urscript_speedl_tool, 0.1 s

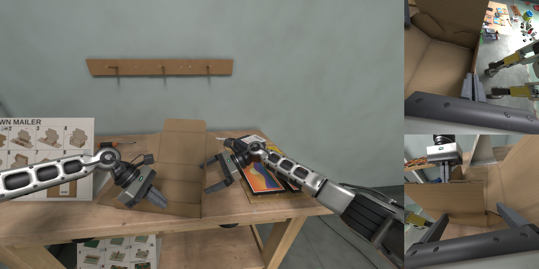R 12 384 387, -88 47 -12, -16 -6 98, 110. L -122 393 285, 66 75 -8, -11 -1 -99, 3. Base. Camera 1330, 0 47 88, 100 0 0

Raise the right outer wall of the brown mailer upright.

speedl(in_tool([-0.020, -0.012, -0.041, -0.48, -0.04, 0.26]), a=5) # right
rq_move(16) # right
speedl(in_tool([0.000, 0.000, 0.000, 0.00, 0.00, 0.00]), a=5) # left
rq_move(255) # left
set_base([0.000, 0.000, 0.00])
